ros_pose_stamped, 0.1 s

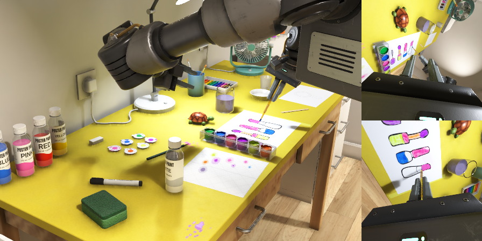R 534 -208 100, 32 14 -94, 86 38 35, 6. L 625 54 178, 5 -88 -47, 27 -44 86, 33. Camera -398 806 591, 75 -53 -40, -57 -82 1
right_pose: {position: {x: 0.5337, y: -0.2081, z: 0.0997}, orientation: {x: 0.535, y: 0.826, z: 0.149, w: 0.096}}
right_gripper: {position: 0.0057}
left_pose: {position: {x: 0.6254, y: 0.0538, z: 0.1780}, orientation: {x: 0.846, y: 0.127, z: -0.048, w: 0.515}}
left_gripper: {position: 0.0329}

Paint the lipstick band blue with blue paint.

right_pose: {position: {x: 0.5338, y: -0.2072, z: 0.0955}, orientation: {x: 0.535, y: 0.826, z: 0.149, w: 0.096}}
right_gripper: {position: 0.0005}
left_pose: {position: {x: 0.6254, y: 0.0539, z: 0.1781}, orientation: {x: 0.846, y: 0.127, z: -0.048, w: 0.515}}
